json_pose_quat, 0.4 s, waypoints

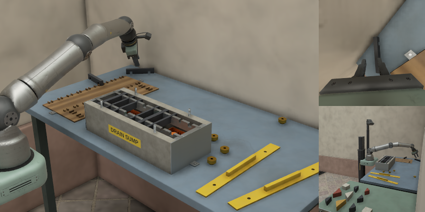R 831 247 59, 45 20 -87, -59 -67 -45, 34. Base. Camera -527 -1312 777, 63 65 -42, 72 -70 -2
{"arm": {"position": [0.831, 0.247, 0.059], "rotation": [0.181, -0.895, 0.366, -0.177], "gripper": 0.034}, "base": [0.000, 0.000, 0.000]}

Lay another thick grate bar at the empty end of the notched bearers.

{"arm": {"position": [0.829, 0.247, 0.053], "gripper": 0.028}}
